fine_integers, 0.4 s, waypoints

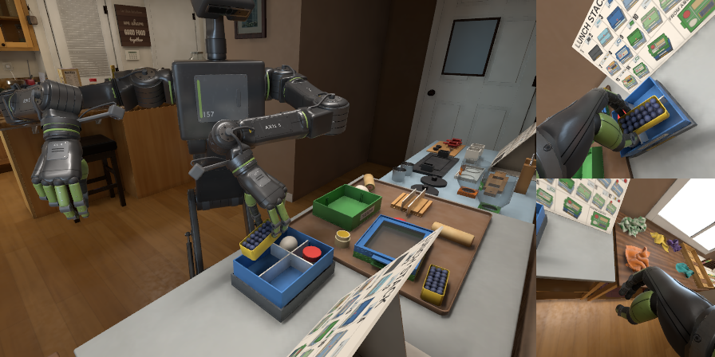R 442 -346 218, -7 0 -100, 100 1 -7, 17, tips 15 31 125, 24 63 125, 6 63 125, -10 41 66, -21 39 60. L 499 31 143, -11 18 -98, -85 -52 0, 37, tips 15 -20 124, 24 -71 125, 6 -71 125, -10 -42 56, -22 -41 51. Base. Camera 1046 -131 512, -88 26 -40, 28 96 0
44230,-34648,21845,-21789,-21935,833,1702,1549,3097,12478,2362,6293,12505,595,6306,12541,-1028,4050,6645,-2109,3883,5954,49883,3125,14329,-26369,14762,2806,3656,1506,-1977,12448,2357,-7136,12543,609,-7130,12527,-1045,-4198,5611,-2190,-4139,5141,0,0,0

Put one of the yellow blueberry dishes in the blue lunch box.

44275,-34584,21838,-21794,-21940,848,1706,1550,3104,12478,2360,6296,12503,591,6337,12484,-1035,4041,6498,-2108,3895,5910,50062,3260,13245,-26457,15079,2996,2236,1694,-4115,11926,2272,-5950,12233,555,-6183,12195,-1065,-4219,5569,-2117,-4053,5230,7,1,4
